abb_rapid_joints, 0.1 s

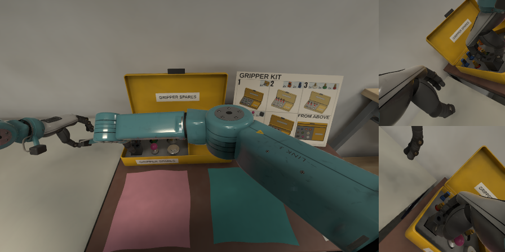R joints 91 -11 -93 62 44 -83 90, 585 96 66, 3 0 -100, 98 -21 3, 22, tips 14 28 124, 20 64 125, 3 65 125. L joints 126 49 -141 93 98 -8 10, 629 261 117, 23 -14 -96, -84 48 -27, 50, tips 15 -14 125, 21 -79 126, 4 -80 126. Torso joints 255. Base. Head -14 41. Camera 171 -21 497, 73 -19 -66, -25 -97 0
T_ROB_R: MoveAbsJ [90.8,-10.9,-92.7,62.0,44.0,-82.9,90.1], vmax, fine, tool0;
T_ROB_R: g_MoveTo 21.9;
T_ROB_R: Set_thumb [13.8,27.9,123.8];
T_ROB_R: Set_index [19.7,64.4,125.1];
T_ROB_R: Set_middle [3.5,65.2,124.6];
T_ROB_L: MoveAbsJ [126.2,49.2,-140.5,93.1,98.4,-8.0,10.4], vmax, fine, tool0;
T_ROB_L: g_MoveTo 50.2;
T_ROB_L: Set_thumb [15.5,-14.1,124.5];
T_ROB_L: Set_index [21.2,-79.0,125.5];
T_ROB_L: Set_middle [4.0,-79.7,125.6];
Set_torso [255.1];
Set_base [0.0,0.0,0.0];
Set_head [-14.4,41.3];

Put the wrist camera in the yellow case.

T_ROB_R: MoveAbsJ [90.6,-11.2,-92.8,61.5,43.8,-82.7,90.1], vmax, fine, tool0;
T_ROB_R: g_MoveTo 6.9;
T_ROB_R: Set_thumb [16.7,58.9,111.9];
T_ROB_R: Set_index [19.7,43.5,117.2];
T_ROB_R: Set_middle [4.1,55.5,120.8];
T_ROB_L: g_MoveTo 50.1;
T_ROB_L: Set_thumb [14.8,-13.9,124.5];
T_ROB_L: Set_index [21.3,-78.7,125.5];
T_ROB_L: Set_middle [4.0,-79.9,125.6];
Set_base [-0.1,-0.2,0.0];
Set_head [-14.5,41.3];
